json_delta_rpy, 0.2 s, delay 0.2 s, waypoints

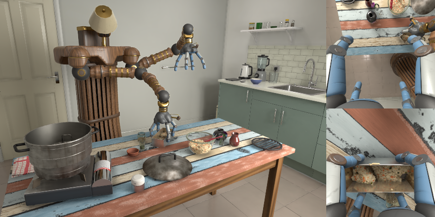R 678 16 42, 0 0 -100, -39 -92 0, 123, tips 0 -74 179, 71 -2 179, -1 69 179, -69 1 179. L 639 348 483, 15 -6 -99, 39 -91 12, 195, tips 0 110 179, 110 0 179, 0 -110 179, -110 0 179. Camera 1620 -1005 641, -65 71 -28, 73 68 1

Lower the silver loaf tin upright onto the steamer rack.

{"right": {"position": {"x": 0.0, "y": -0.5, "z": 5.3}, "rotation": {"roll": 0.3, "pitch": -0.3, "yaw": 0.2}, "grip": 0.56, "thumb": {"thumb_x": 0.0, "thumb_y": 15.6, "thumb_z": -1.6}, "index": {"index_x": -27.0, "index_y": 5.0, "index_z": -5.0}, "middle": {"middle_x": 4.9, "middle_y": -26.0, "middle_z": -5.0}, "ring": {"ring_x": 26.0, "ring_y": -4.9, "ring_z": -5.0}}, "left": {"position": {"x": -0.2, "y": -0.7, "z": 0.3}}}
